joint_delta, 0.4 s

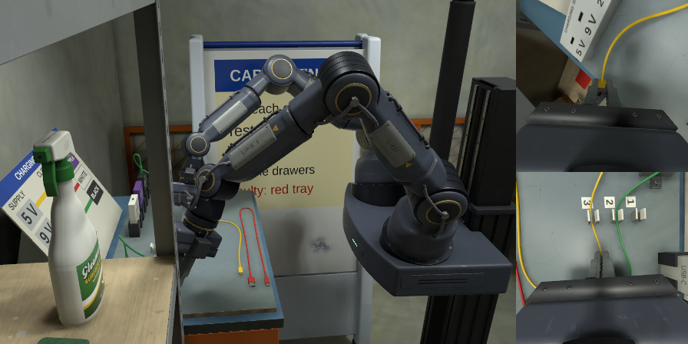R joints -3 60 13 70 -12 43 -80, 611 -11 29, 12 42 -90, 99 6 15, 3. L joints -2 41 -4 92 -59 32 165, 609 267 68, 42 21 -88, -73 -49 -47, 14. Torso joints 527. Base. Camera 476 1046 630, -5 -92 -38, -100 5 0

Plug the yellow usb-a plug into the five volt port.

R480510496493499496517498 L378478290568698240581486 T501 B500500500
